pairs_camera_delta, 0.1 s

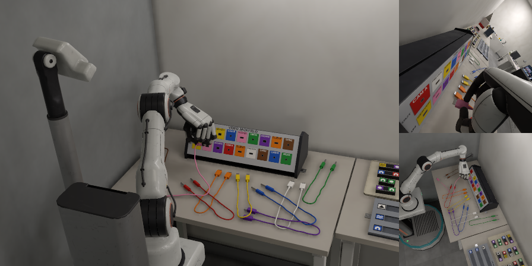R 4 54 2058, 0 94 35, 91 14 -38, 6, tips 25 45 155, 26 81 157, 9 64 89, -14 62 79, -31 59 71. Base. Camera 1178, -7 -87 -50

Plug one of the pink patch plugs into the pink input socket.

position x=+0 y=+8 z=+7 rotation rx=+0.0 ry=-0.3 rz=+0.1 grip=-6 thumb thumb_x=+2 thumb_y=+17 thumb_z=-7 index index_x=+3 index_y=-18 index_z=-11 middle middle_x=+0 middle_y=+0 middle_z=-1 ring ring_x=-1 ring_y=+0 ring_z=-1 little little_x=+0 little_y=+0 little_z=+0 | base forward=+0 left=+0 turn_left=+0.0
